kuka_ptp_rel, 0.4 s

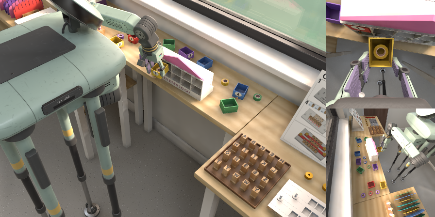R joints -76 113 45 144 57 94 91, 485 -29 1010, 28 5 -96, 19 -98 0, 49. Torso joints 611. Base. Camera -265 -789 1862, 51 48 -71, 70 -71 2

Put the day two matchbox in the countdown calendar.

PTP_REL {A1 0.17, A2 0.12, A3 0.55, A4 0.21, A5 0.95, A6 -0.54, A7 -0.24}
GRIP(46.5)
